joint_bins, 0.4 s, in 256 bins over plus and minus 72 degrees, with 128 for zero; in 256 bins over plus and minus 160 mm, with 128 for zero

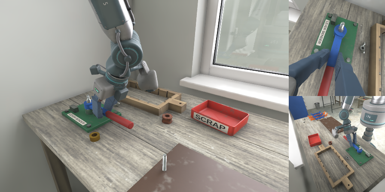R joints 7 58 92 56 35 55, 655 48 45, 17 46 -87, 94 -33 0, 21. Torso joints 244. Camera 226 -277 333, 84 36 -42, 38 -92 -3

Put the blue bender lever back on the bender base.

128 128 128 128 128 128 120 128
